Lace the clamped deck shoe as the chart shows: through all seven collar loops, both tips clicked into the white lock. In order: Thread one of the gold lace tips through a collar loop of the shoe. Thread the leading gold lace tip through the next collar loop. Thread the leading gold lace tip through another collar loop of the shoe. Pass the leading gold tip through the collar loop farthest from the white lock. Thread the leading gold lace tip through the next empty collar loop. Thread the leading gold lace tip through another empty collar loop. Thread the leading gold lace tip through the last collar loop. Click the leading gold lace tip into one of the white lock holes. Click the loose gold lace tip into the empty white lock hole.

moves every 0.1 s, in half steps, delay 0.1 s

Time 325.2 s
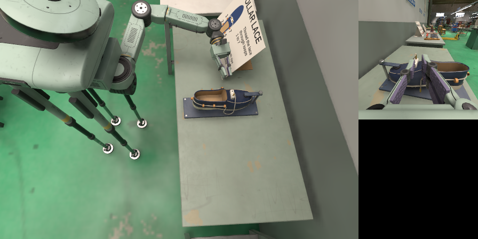C568 R557711391523516404403500476016e454691465

R490576505e485544508
R499552491498498499500e501536503
R503544484496500499500e511532499
R503540484e511534499
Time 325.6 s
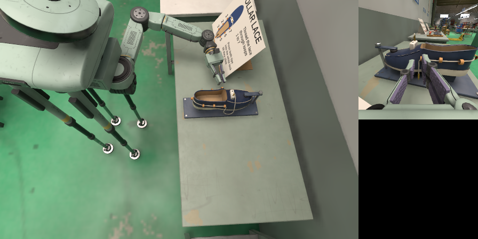C568 R556727390527513405404500473016e452700466

R505528485498500499500e509526499
R503514484498500499500e510514501
R503512484498500499500e507512498
R503508484498500499500e507512498
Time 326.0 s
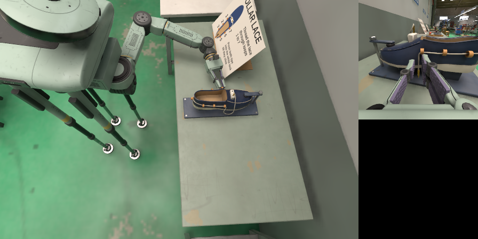C568 R556731387527511404404500473016e454705465

R504506482e507508498
R504504482e511502497
R504500489
hold
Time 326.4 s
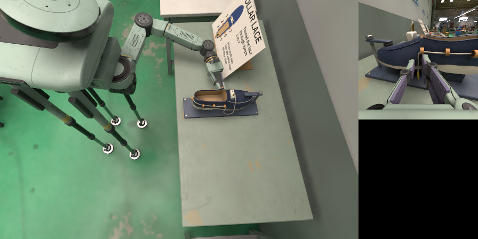C568 R557732385527511404404500473016e455705465

hold
R502500486
R503500484
R504500482498498499500
hold
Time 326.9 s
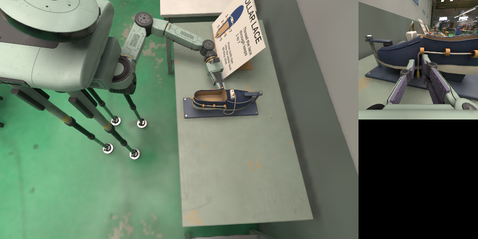C568 R557732385527511404404500473016e455705465

hold
R501500492498494499493
R498500499496488499500
R498500499496490499500
